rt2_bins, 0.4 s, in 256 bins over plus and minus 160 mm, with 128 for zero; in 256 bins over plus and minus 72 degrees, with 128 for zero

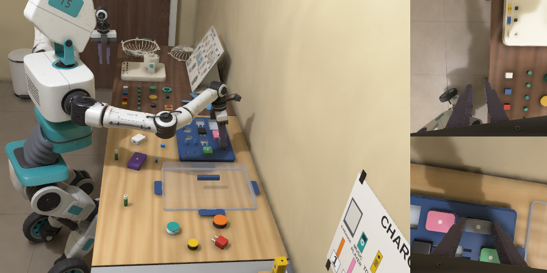R 627 -389 68, 19 -9 -98, -45 -89 0, 57. L 400 400 162, 1 0 -100, 95 -31 0, 26. Base. Camera -403 -1572 1091, 52 66 -55, 82 -56 10

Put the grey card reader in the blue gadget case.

0 129 129 123 128 128 128 164 128 128 128 128 128 128 204 128 128 128
